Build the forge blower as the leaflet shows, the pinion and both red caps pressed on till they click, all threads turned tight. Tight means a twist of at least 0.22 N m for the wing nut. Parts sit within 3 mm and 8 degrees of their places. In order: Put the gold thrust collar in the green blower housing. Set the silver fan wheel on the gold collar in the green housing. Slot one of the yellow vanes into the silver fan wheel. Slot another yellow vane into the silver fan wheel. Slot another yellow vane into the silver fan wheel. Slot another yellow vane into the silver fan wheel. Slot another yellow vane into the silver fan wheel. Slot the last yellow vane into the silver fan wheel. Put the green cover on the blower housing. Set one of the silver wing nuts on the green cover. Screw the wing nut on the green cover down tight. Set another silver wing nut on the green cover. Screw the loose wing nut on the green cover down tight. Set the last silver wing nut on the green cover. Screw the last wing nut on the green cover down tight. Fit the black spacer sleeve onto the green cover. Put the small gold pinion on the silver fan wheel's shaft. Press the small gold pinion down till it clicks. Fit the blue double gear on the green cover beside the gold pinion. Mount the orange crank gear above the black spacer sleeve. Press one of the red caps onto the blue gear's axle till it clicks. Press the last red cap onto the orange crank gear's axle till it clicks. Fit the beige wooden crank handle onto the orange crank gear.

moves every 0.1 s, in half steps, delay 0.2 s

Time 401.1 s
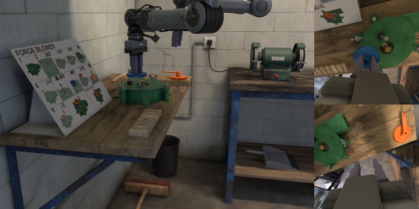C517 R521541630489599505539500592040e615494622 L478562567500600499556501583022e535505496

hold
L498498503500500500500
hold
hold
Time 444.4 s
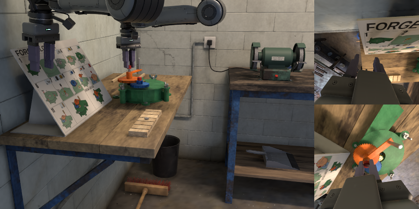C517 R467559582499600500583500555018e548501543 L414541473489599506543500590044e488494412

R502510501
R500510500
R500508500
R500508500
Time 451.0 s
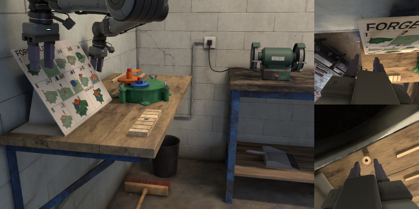C517 R420574635481598509545500589042e495497571 L414541473489599506543500590044e488494412

R500538500
R500538500
R500534500
R500522500
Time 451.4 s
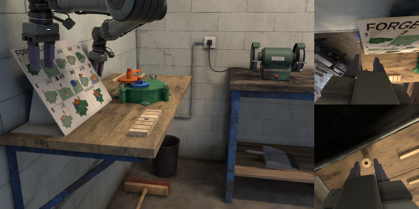C517 R420581635482598509545500589042e494496572 L414541473489599506543500590044e488494412

R500512500
hold
R500502500
hold
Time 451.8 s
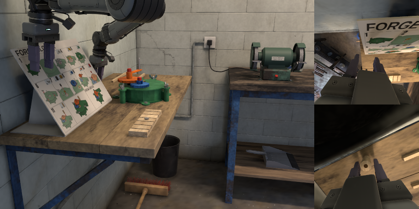C517 R420585635482598509545500589042e492495574 L414541473489599506543500590044e488494412

hold
R500500500500500500460
R500500500500500500460
R500500500500500500460
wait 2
R500500500500500500468
R500498500
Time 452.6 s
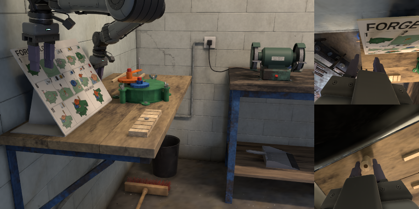C517 R420585635482598509545500589031e492495574 L414541473489599506543500590044e488494412

R500490500
R503480499
R509462494500504500500
R517440490500510500500
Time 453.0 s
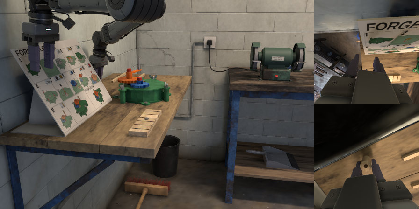C517 R420584635482598510545500589030e492495574 L414541473489599506543500590044e488494412

R528422483500514500500
R536412479500518500500
R541406475500522500500
R541402475498522499500
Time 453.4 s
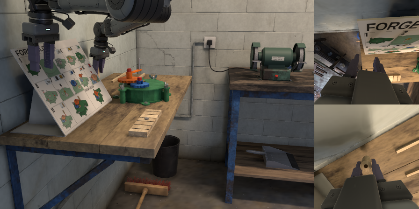C517 R423572633482598511550500586030e499500567 L414541473489599506543500590044e488494412

R543402476498522499500
R543402476500522500500
R546404475502524501500
R547410474502526504500
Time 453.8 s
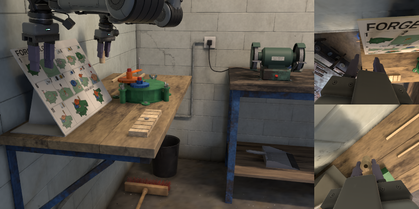C517 R432551627484598514564500577030e510503561 L414541473489599506543500590044e488494412

R556428468503530507500
R566450463503534507500
R579478455499540502500
R587504450493544496500
